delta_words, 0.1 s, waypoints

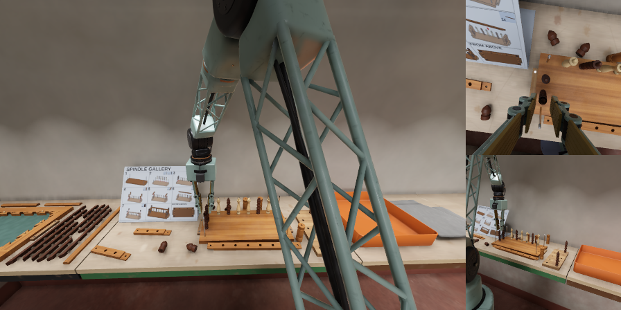R -132 487 609, 0 100 0, 100 0 3, 32. Base. Head -21 20. Camera 1482, 0 34 94, 100 0 0

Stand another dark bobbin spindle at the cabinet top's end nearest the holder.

R right 30 up 19 away 6 tipaway 0 open 1 B500499500 E502500
